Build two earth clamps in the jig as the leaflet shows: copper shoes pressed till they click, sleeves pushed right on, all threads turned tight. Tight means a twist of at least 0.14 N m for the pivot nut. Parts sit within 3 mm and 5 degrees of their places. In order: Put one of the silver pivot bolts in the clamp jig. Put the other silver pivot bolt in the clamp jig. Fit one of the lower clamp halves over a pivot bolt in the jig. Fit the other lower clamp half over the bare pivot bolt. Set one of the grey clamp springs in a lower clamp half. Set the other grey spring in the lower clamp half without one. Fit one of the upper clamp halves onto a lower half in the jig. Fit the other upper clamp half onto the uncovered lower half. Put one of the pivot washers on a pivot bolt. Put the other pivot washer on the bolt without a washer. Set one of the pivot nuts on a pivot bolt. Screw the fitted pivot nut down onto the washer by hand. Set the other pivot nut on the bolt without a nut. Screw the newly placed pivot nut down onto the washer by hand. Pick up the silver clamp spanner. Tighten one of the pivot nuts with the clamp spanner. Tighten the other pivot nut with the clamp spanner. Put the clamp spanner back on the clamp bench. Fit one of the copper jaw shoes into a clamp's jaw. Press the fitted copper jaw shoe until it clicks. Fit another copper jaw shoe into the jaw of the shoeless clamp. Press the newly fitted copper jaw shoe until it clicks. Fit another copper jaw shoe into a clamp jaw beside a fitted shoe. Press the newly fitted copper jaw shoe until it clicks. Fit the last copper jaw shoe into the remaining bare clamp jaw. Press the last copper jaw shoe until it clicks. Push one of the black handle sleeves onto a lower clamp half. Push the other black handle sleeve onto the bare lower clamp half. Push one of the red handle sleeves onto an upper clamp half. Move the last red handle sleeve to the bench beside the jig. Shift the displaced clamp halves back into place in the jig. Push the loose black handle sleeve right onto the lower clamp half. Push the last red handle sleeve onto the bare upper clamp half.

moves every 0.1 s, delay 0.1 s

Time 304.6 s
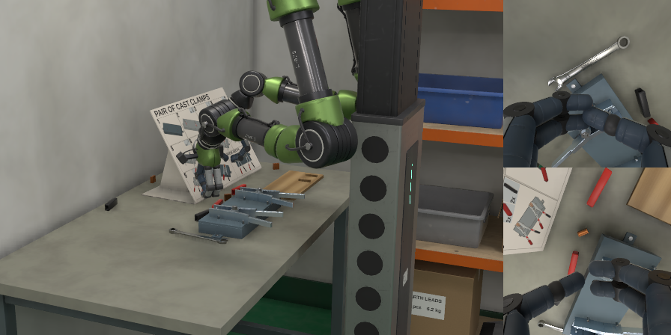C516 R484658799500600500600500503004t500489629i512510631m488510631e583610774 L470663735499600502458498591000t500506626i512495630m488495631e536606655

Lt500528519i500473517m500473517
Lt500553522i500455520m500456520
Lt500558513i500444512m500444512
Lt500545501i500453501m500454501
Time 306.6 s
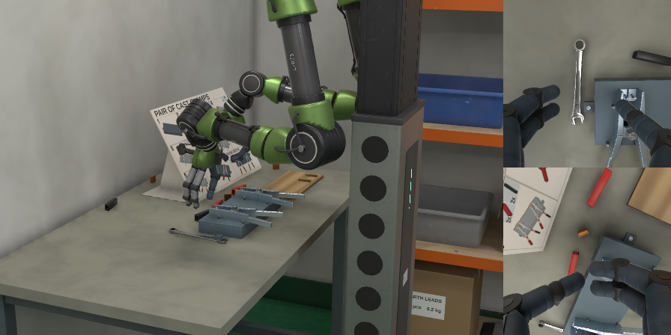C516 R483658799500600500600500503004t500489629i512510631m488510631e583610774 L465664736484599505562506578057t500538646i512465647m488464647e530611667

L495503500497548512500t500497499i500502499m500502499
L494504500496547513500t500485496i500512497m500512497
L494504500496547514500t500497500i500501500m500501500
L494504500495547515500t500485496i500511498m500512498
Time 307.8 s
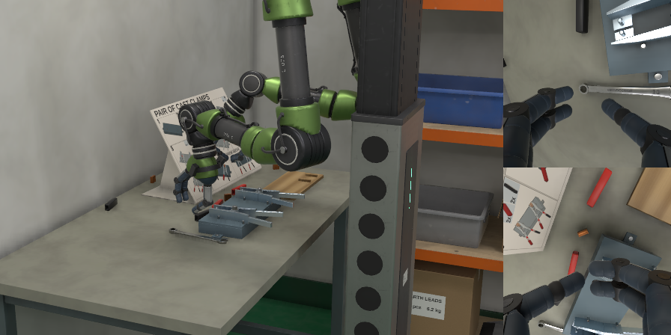C516 R483658799500600500600500503004t500489629i512510631m488510631e583610774 L457668737467590530557544431033t500526645i512476646m488475646e523612669

L492498501482544508500
L492497501480544506500
L492496502479544503500
L492496503478545501500
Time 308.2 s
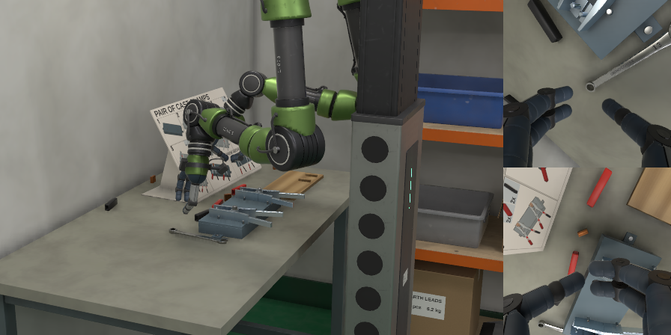C516 R483658799500600500600500503004t500489629i512510631m488510631e583610774 L454667737475593525502527404033t500526645i512476646m488475646e519613671

L493495503478545498500
L493495503478545497500
L492494503479544495500
L493495503480544493500
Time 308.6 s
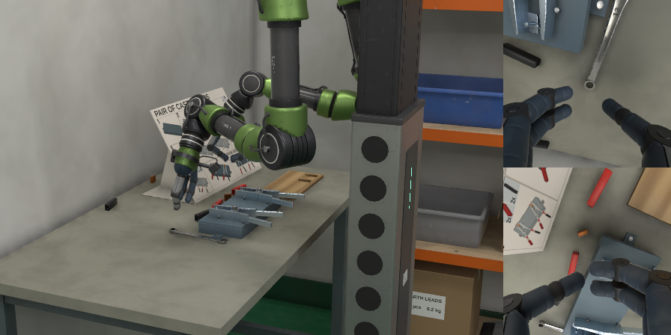C516 R483658799500600500600500503004t500489629i512510631m488510631e583610774 L451666738487599510452503412033t500526645i512476646m488475646e515613676

L492494503482545491500
L493496503484545490500
L493501503486545489500
L493510502488545489500
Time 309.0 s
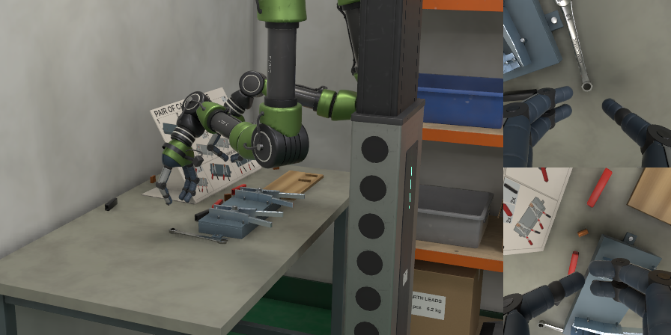C516 R483658799500600500600500503004t500489629i512510631m488510631e583610774 L449665739500600494414496449033t500526645i512476646m488475646e512614680

L494524502490542489500
L494535502493538490500
L496536501495528492500
L498530500498518495500
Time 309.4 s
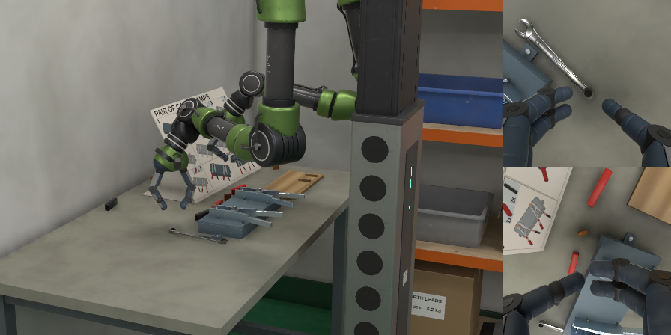C516 R483658799500600500600500503004t500489629i512510631m488510631e583610774 L447673740506598482401504488033t500526645i512476646m488475646e511614682

L500518499
L501509499
hold
L501500500500500500500
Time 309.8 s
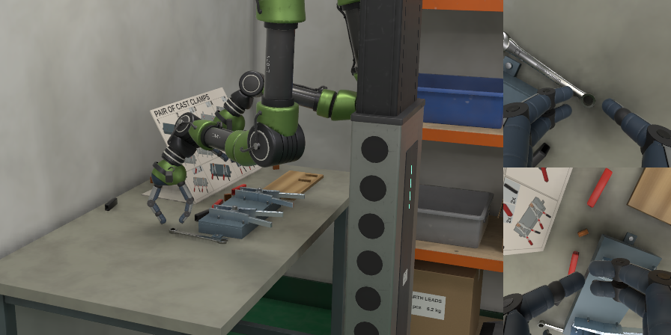C516 R483658799500600500600500503004t500489629i512510631m488510631e583610774 L447679740507598480400507499033t500526645i512476646m488475646e511614682

hold
hold
L501502499
L501504499500499500500
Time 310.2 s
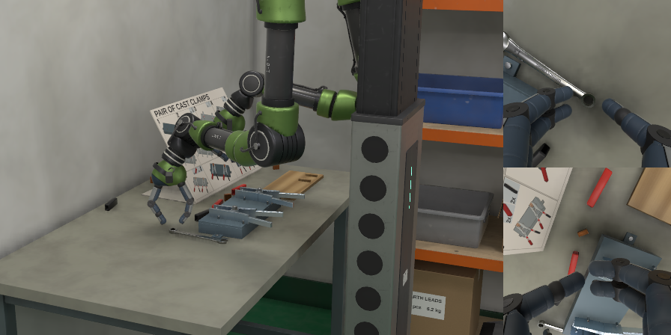C516 R483658799500600500600500503004t500489629i512510631m488510631e583610774 L447679740507598480400507499033t500526645i512476646m488475646e511614682

L500508498500498500500
L500510498
L500510498500498501500
L500508499
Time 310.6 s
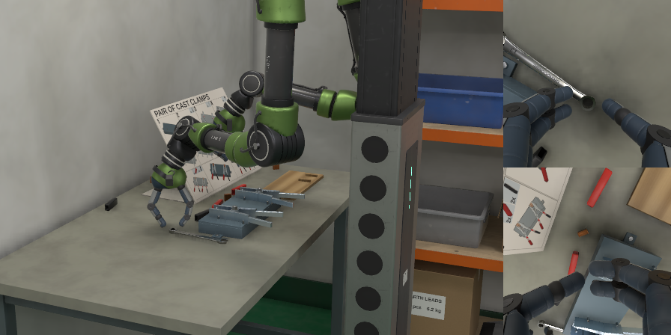C516 R483658799500600500600500503004t500489629i512510631m488510631e583610774 L446682740508598480400507497033t500526645i512476646m488475646e511614683

L500507499
L500505499
L501504499
L501503499
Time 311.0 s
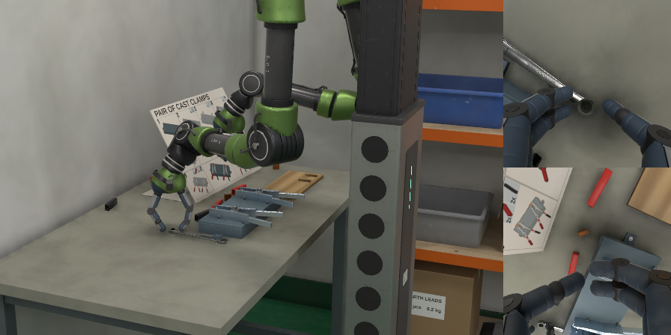C516 R483658799500600500600500503004t500489629i512510631m488510631e583610774 L446685739507598480400506496033t500526645i512476646m488475646e511614683

hold
hold
Lt500497501i500503501m500503501
Lt500496501i500504501m500504501
Lt500496500m500505500
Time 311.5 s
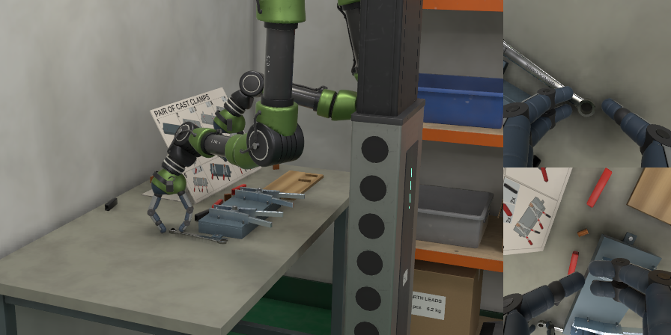C516 R484658799500600500600500503004t500489629i512510631m488510631e583610774 L446685739507598480400507496030t500524646i512476646m488477647e511614683

Lt500494500i500505500m500506500
Lt500494500i500506500m500506500
Lt500495500m500505500
Lt500494500i500505500m500506500
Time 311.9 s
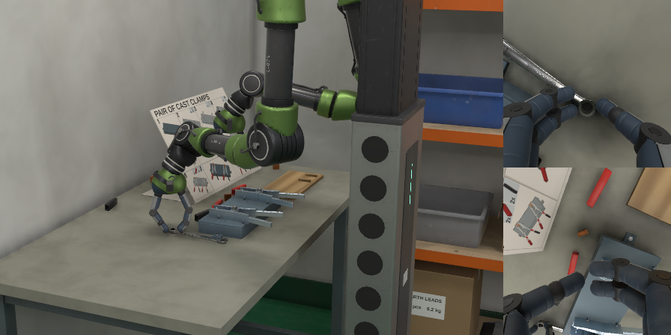C516 R484658799500600500600500503004t500489629i512510631m488510631e583610774 L447685740507598480400507496019t500518646i512479647m488483647e511614683

Lt500494500i500506500m500501500
Lt500499500
Li500506500m500501499
Lt500501499i500506500
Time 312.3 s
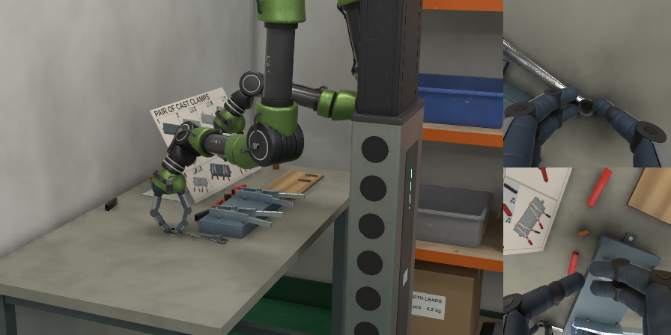C516 R484658799500600500600500503004t500489629i512510631m488510631e583610774 L446685740507598480400507496016t500516646i512482647m488483648e511614683

hold
Li500505500
Lt500493497i500503498m500506498
Lt500490497i500504498m500508498
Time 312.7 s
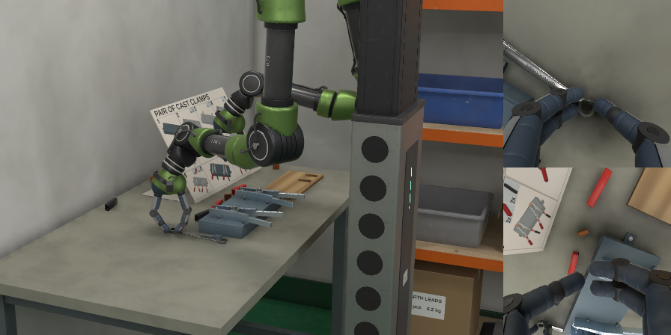C516 R483658799500600500600500503004t500489629i512510631m488510631e583610774 L446685740507598480400506496013t500516645i512489646m488483647e511614683

Lt500493498i500501499m500506498
Lt500495499
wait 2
L501500498
L500500496
L498500491
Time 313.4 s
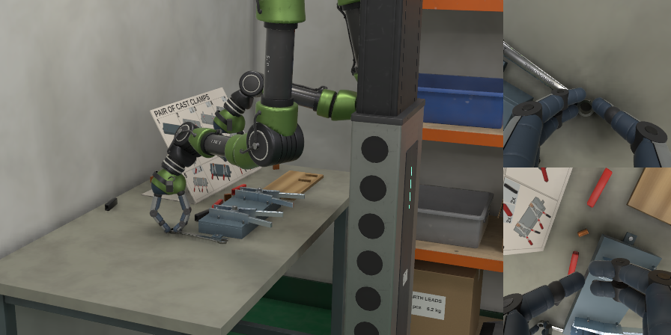C516 R483658799500600500600500503004t500489629i512510631m488510631e583610774 L446685739507598480400506496011t500514645i512490645m488483647e511614683

L496500487
L495500485m500507498
L494500485
L495500488
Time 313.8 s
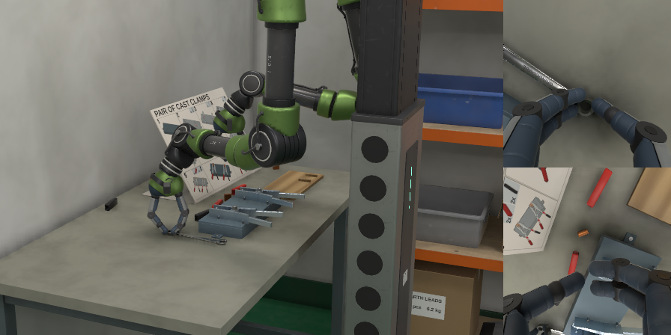C516 R483658799500600500600500503004t500489629i512510631m488510631e583610774 L444685735507598481400506496010t500514645i512490645m488483647e512614681

L497500491t500497499m500506498
L499500495500500500500t500499500m500502500
Lt500501500i500499500m500499500
Lt500502500i500497500m500498500
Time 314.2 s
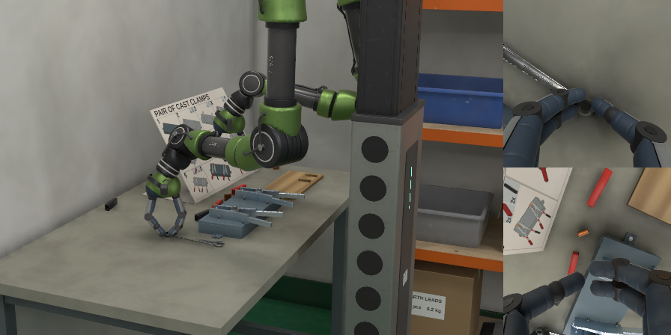C516 R483658799500600500600500503004t500489629i512510631m488510631e583610774 L443685733507598481400507496011t500514645i512490645m488482647e513614680

Lt500504500i500496500m500497500
Lt500505500i500495500m500495500
Lt500509500i500489501m500490500
Lt500508500i500490501m500490499
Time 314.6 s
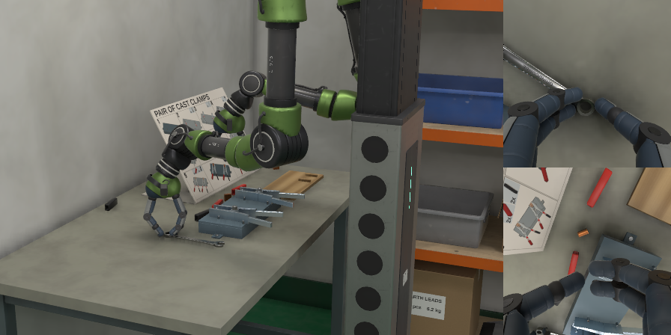C516 R483658799500600500600500503004t500489629i512510631m488510631e583610774 L443685733507598481400507496022t500520645i512484645m488477647e513614680

Lt500508500i500491501m500494499
Li500494501m500501500
Lt500504500m500503500
L500498499t500503501i500497501
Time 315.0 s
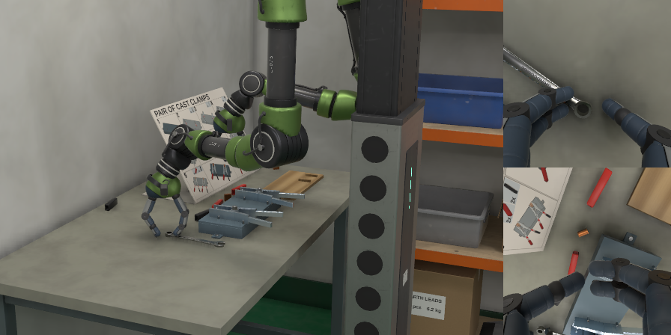C516 R483658799500600500600500503004t500489629i512510631m488510631e583610774 L443685733507598480400507496035t500527645i512476646m488473647e513614680

L500495499m500502500
L500490499t500500501
L501487500t500498500i500501500
L501486500
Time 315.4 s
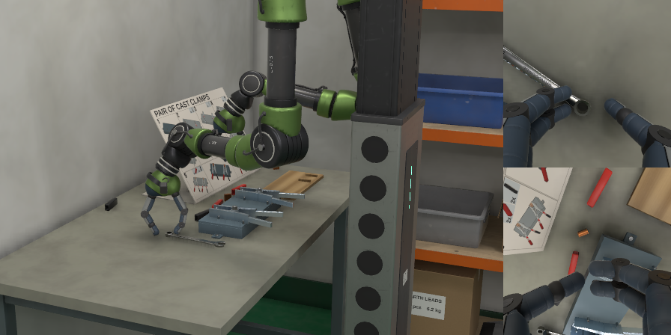C516 R483658799500600500600500503004t500489629i512510631m488510631e583610774 L443682733507598481400507496036t500527646i512474647m488475647e513614680

L501487499
L501491499t500499500
hold
hold
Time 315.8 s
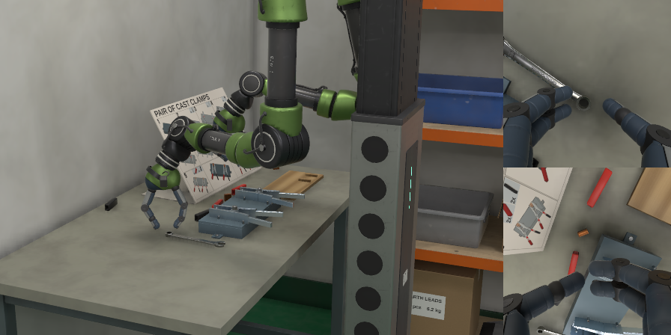C516 R483658799500600500600500503004t500489629i512510631m488510631e583610774 L443679733507598481400507496034t500526646i512475647m488475647e513614680

hold
R498500490500496500500t500496500i500504499m500504500 L496489490502496503500
R495500479500492500500t500493500i500507499m500507500 L491478477504492508500
R490500460500484500500i500506500 L485464459508486513500
R486499445499478500500 L480455444512481518500
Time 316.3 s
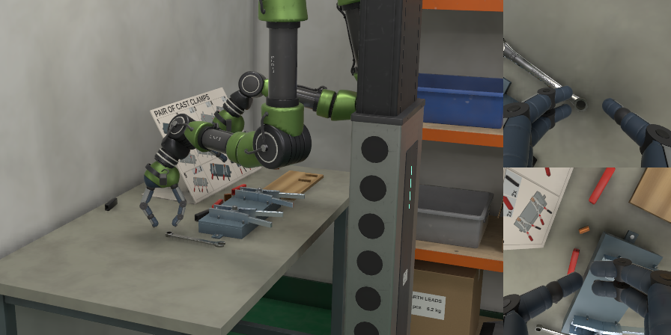C516 R481658794500600501599500512015t500483629i512515630m488515631e583610777 L440673727502599485401500489034t500526646i512475647m488475647e518613675

R483499433499473501500 L476453434515478520500
R482501429499471501500 L475457431516477521500
R481505427499470501500 L479471441514480517500
R481511427498470500500 L484484456510485513500
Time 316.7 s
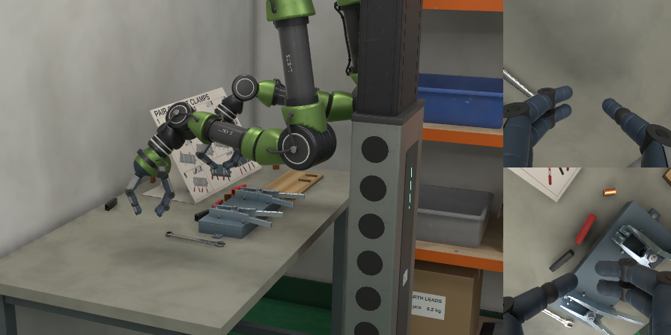C516 R476658774500600501592500539017t500482629i512516631m488517631e576612783 L432660708484599500407485465034t500526646i512475647m488475647e533610670

R480520427498470500500 L490494475506491508500
R480528427499470500500
R480533426499471501500
R481535428499472501500
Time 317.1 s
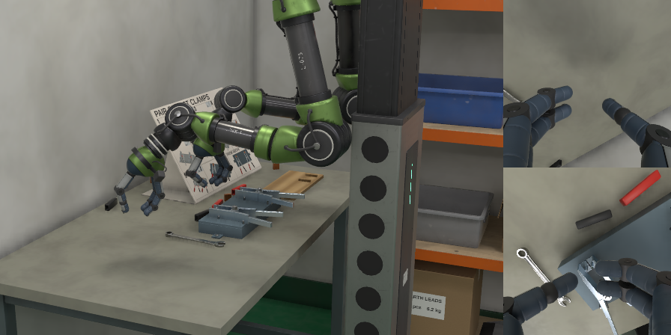C516 R468665749500600500573500568017t500482629i512516631m488517631e562613784 L428658699475597505413480454034t500526646i512475647m488475647e537609671

R483535436499475501500
R487534448499479501500
R492527466499486500500
R496520483
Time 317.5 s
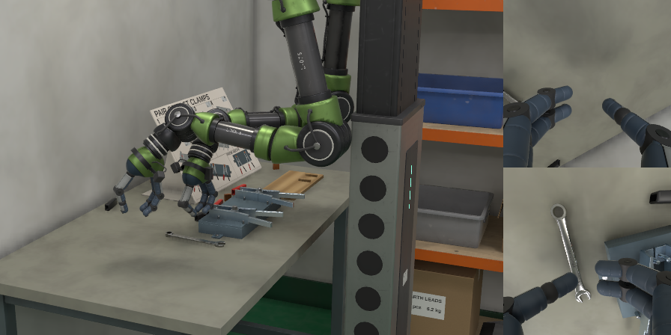C516 R462677728499600500551500586017t500482629i512516631m488517631e549613778 L428658699475597505413480454034t500526646i512475647m488475647e537609671

R499511494
R500505499499499501500
hold
hold
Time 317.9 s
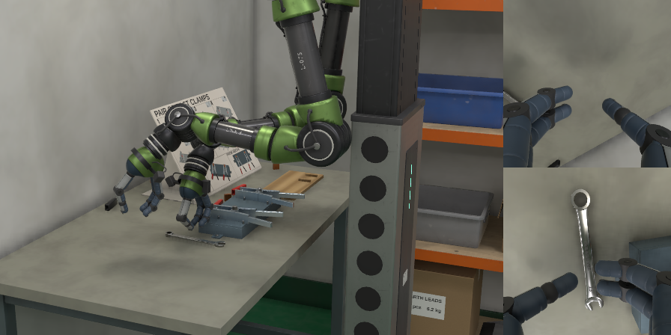C516 R461681725499600499547501588017t500482629i512516631m488517631e548613778 L428658699475597505413480454034t500526646i512475647m488475647e537609671

hold
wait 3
R502499501 L502499500
hold
hold
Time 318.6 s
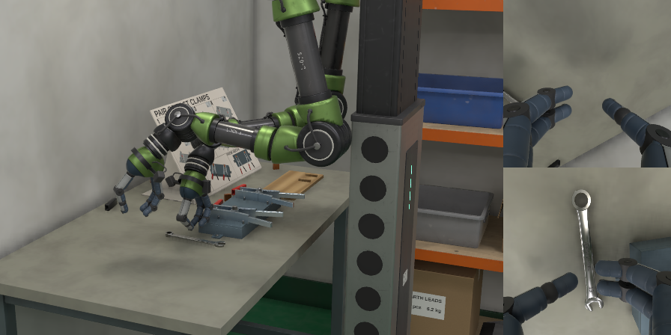C516 R462681726499600499547501588017t500482629i512516631m488517631e548613778 L428658699475597505413480454034t500526646i512475647m488475647e538609671

hold
R500504501
R499509502499500500500
R499514503
R499516503 L501500501
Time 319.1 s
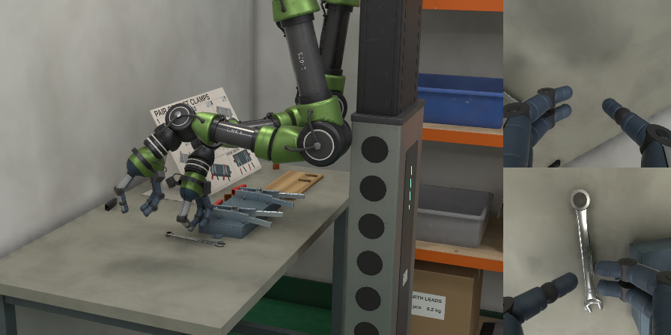C516 R461684726499600499547502588017t500482629i512516631m488517631e547613778 L428658699475597505413480454034t500526646i512475647m488475647e538609671

R500516502
R500514501500499500500
R501511500
R502509500i500501500
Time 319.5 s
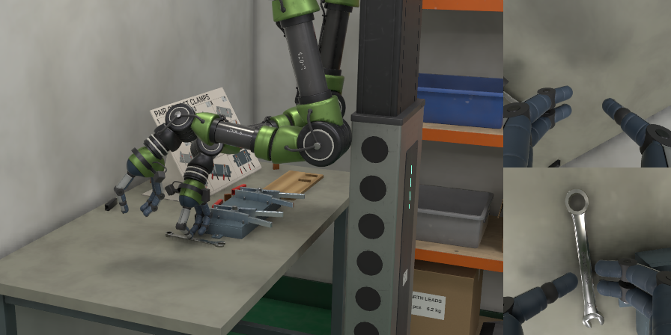C516 R461688726499600499547501588017t500482629i512515630m488517631e546613777 L428658699475597505413480454034t500526646i512475647m488475647e537609671

L501499500
hold
Rt500504500i500497501m500496500
R503503503t500505500i500496501m500495500
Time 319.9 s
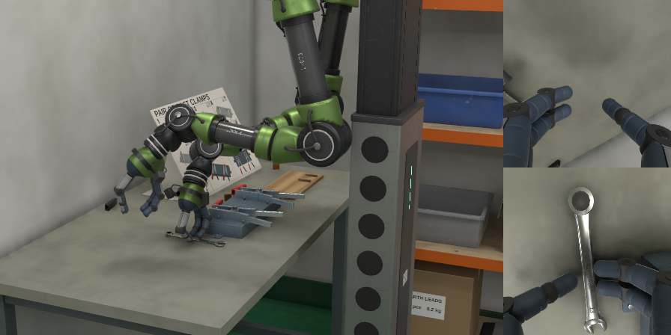C516 R460689726500600500546501589017t500482629i512515630m488517631e545613777 L428658699475597505413480454034t500526646i512475647m488475647e537609671

Ri500496500m500495500
Rt500505500i500501500m500495500
Rt500505500m500495500
Rt500500501i500500501m500499500
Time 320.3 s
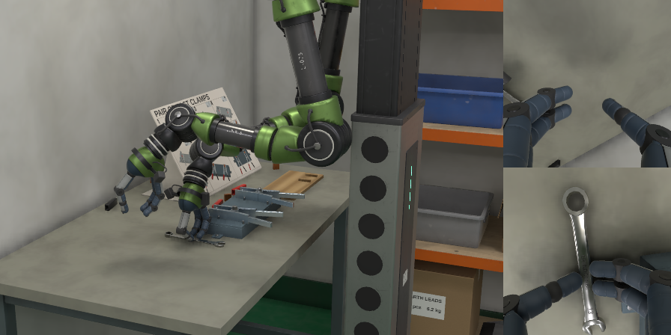C516 R461689726500600499546501589006t500488630i512511630m488512631e545613777 L429658699475597505413480454034t500526646i512475647m488475647e537609671

Rt500502498i500497499m500497498
hold
Rt500504498i500497499m500496498
R502502501
R502501501
R502500501t500504498i500496498m500496498
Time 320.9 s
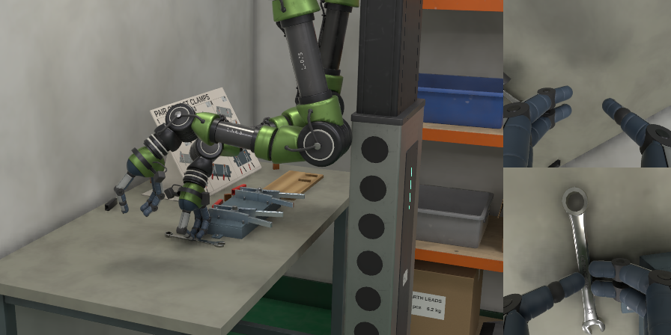C516 R461689726499600499546501589004t500489629i512510631m488511631e546613777 L429658699475597505413480454034t500526646i512475647m488475647e537609671

hold
R502499501
Rt500505497i500495497m500495497
R502498501
Rt500507496i500494497m500494497
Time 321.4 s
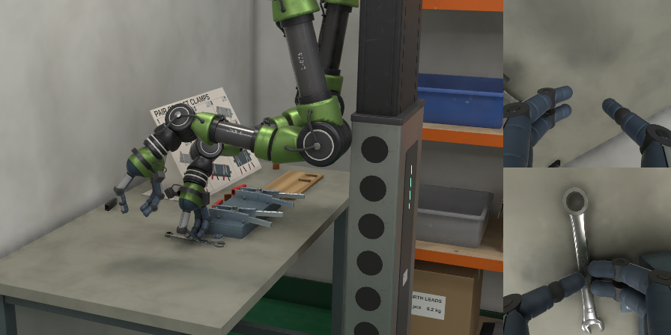C516 R461689726500600499546501589004t500489629i512510631m488510631e546613777 L428658699475597505413480454034t500526646i512475647m488475647e537609671

R501498501
R501497501
Rt500508495i500493496m500493496
R501496500
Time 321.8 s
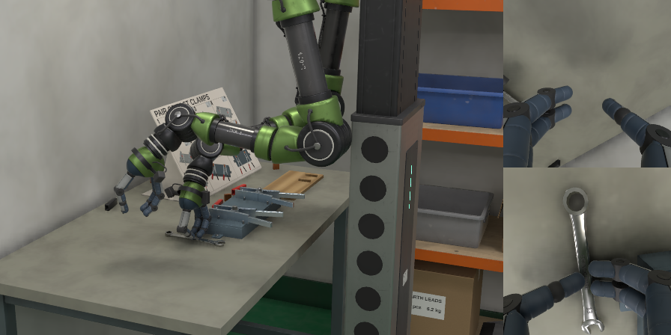C516 R461688727500600499546501589004t500489629i512510631m488510631e546613777 L428658699475597505413480454034t500526646i512475647m488475647e537609671

R501495500t500509495i500492496m500492496
R501493500t500510494
R501491500
R501489500t500511493i500491495m500491495
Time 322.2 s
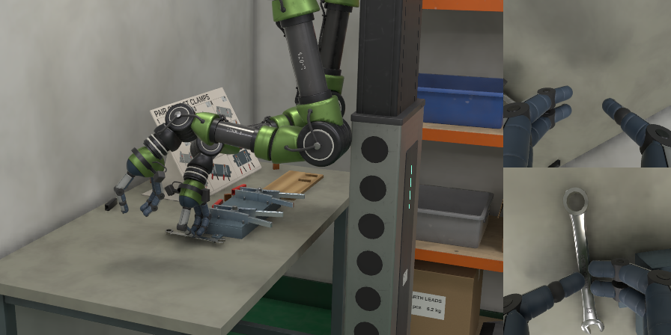C516 R461686727500600498546502589004t500489629i512510631m488510631e547613777 L428658699475597505413480454034t500526646i512475647m488475647e537609671

R501487500
R501487500t500512492i500490494m500490494
hold
hold
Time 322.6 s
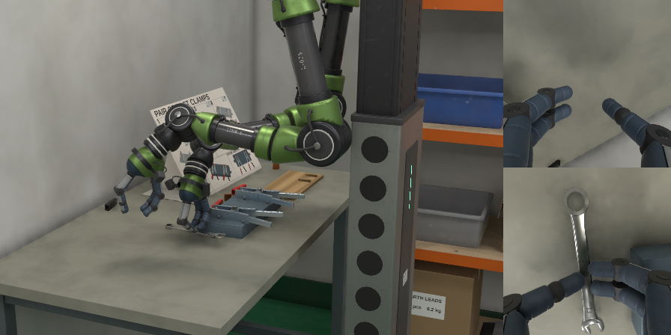C516 R461683727500600498546502589004t500489629i512510631m488510631e547613778 L428658699475597505413480454034t500526646i512475647m488475647e537609671

R501498500t500513491i500489493m500489493
hold
Rt500514490i500488493m500488493
hold
R501494501500498500500t500515489i500487492m500487492
R502484502499493500500
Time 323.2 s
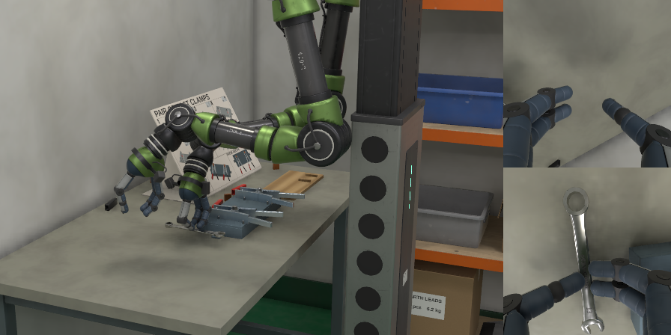C516 R461682727500600498546502589004t500489629i512510631m488510631e547613778 L428658699475597505413480454034t500526646i512475647m488475647e537609671

R503475504499485500500
R505470507499476501500t500516488i500486491m500486492
R506474509499469501500
R507483510498465500500t500517487i500485491m500485491
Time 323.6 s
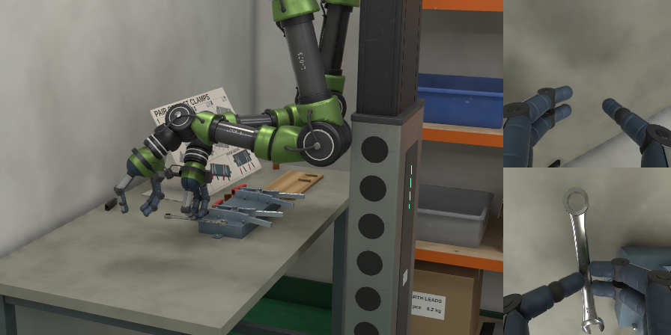C516 R462674729499600497524503597004t500489629i512510631m488510631e547613778 L428658699475597505413480454034t500526646i512475647m488475647e537609671

R507492510498464500500
R507497510498464500500t500518486i500485490m500485490
R507499509498465501500
R506499508498468501500
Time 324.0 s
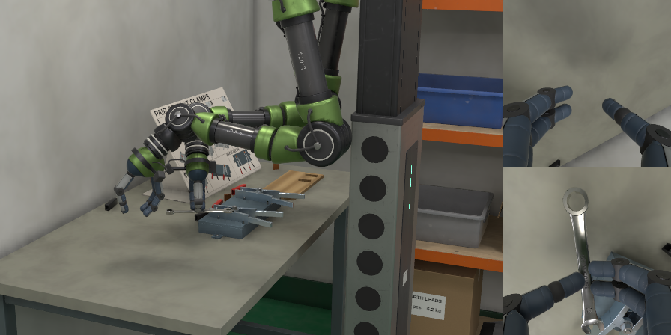C516 R464672732500600495481505598004t500489629i512510631m488510631e543612778 L428658699475597505413480454034t500526646i512475647m488475647e537609671

R505501507498474501500t500519485i500484489m500484490
R504504505499483500500
R503505502t500520484i500483488m500483489
hold
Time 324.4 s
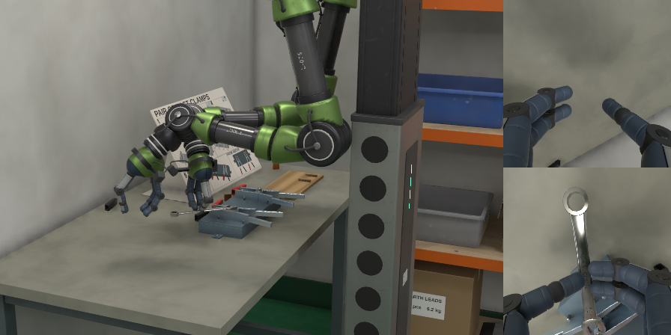C516 R465673734501600493458507591004t500489629i512510631m488510631e540612777 L428658699475597505413480454034t500526646i512475647m488475647e537609671

Rt500521483i500482488m500482488
hold
hold
R500500502501502500500
R499500505501505500500
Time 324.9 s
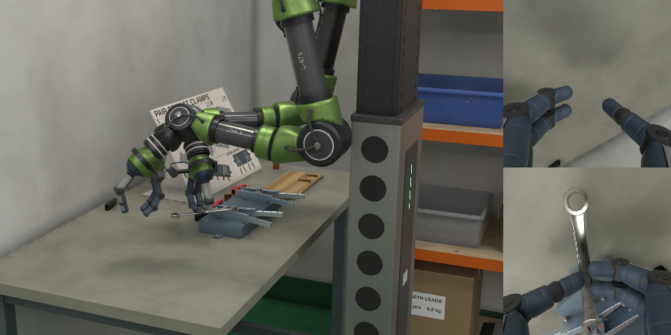C516 R466673734501600494459506591004t500489629i512510631m488510631e540612777 L428658699475597505413480454034t500526646i512475647m488475647e537609671

R498500509502510499500
R497501511503514499500
R497501510503514499500
R499501508502511500500
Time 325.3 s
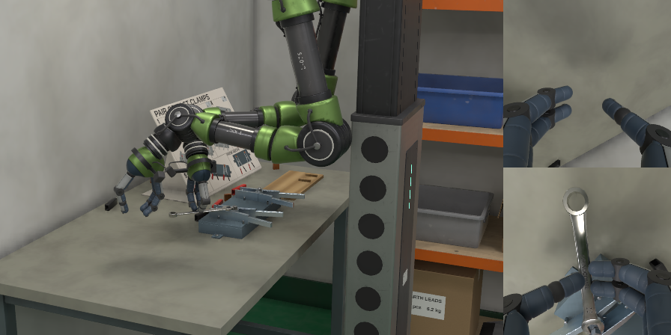C516 R464674737502600497473504596004t500489629i512510631m488510631e542612778 L428658699475597505413480454034t500526646i512475647m488475647e537609671

R502500506501507500500
R504499504
R506499504
R507499504
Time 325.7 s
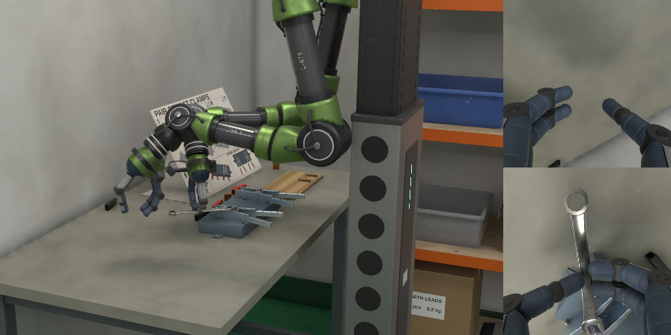C516 R465674739502600497477503597004t500489629i512510631m488510631e543613779 L428658699475597505413480454034t500526646i512475647m488475647e537609671

R507500504
R507499503
R506499503
R505500502
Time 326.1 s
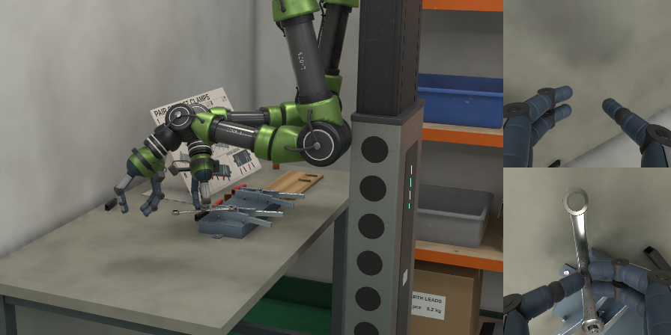C516 R467674740502600497477503597004t500489629i512510631m488510631e546613779 L428658699475597505413480454034t500526646i512475647m488475647e537609671

hold
hold
hold
R501499503500504500500
R500499507500509500500
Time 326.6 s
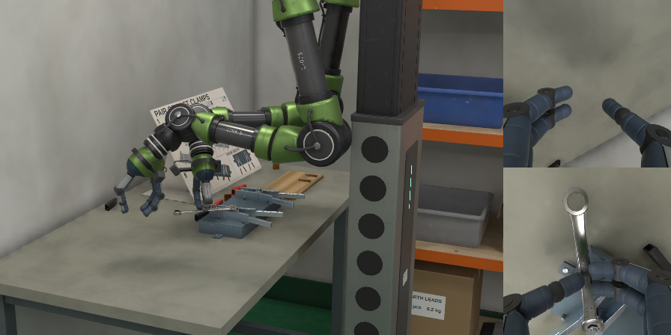C516 R467674740502600497478503598004t500489629i512510631m488510631e546613779 L428658699475597505413480454034t500526646i512475647m488475647e537609671

R499499513500518500500
R499499517500524501500
R500499516500523501500
R501499513500518500500
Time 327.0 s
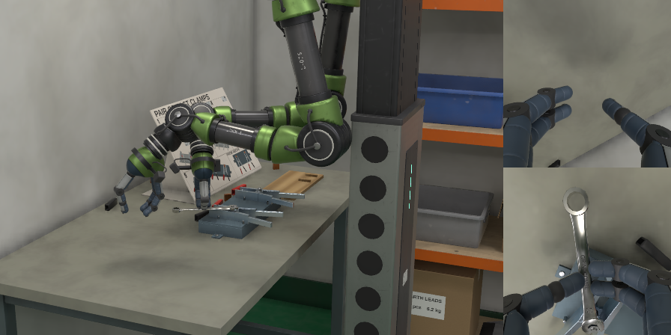C516 R467674744501600497498503600004t500489629i512510631m488510631e551613781 L428658699475597505413480454034t500526646i512475647m488475647e537609671

R501500507501510500500
R501500504501505500500
R501499501
hold
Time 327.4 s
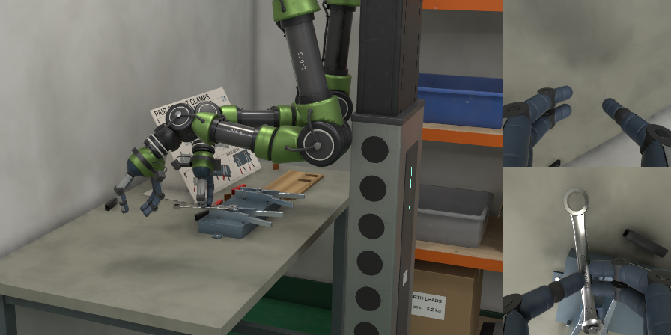C516 R467674747501600497511503599004t500489629i512510631m488510631e553614781 L429658699475597505413480454034t500526646i512475647m488475647e537609671

hold
hold
R501500503500504500500
R502500507500509500500
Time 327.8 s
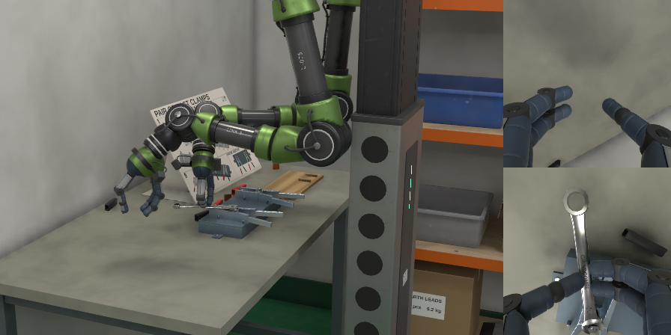C516 R467674747501600497513502599004t500489629i512510631m488510631e554614781 L428658699475597505413480454034t500526646i512475647m488475647e537609671

R503499513500518500500
R505499516500524501500
R505499516500523501500
R505499512500518501500
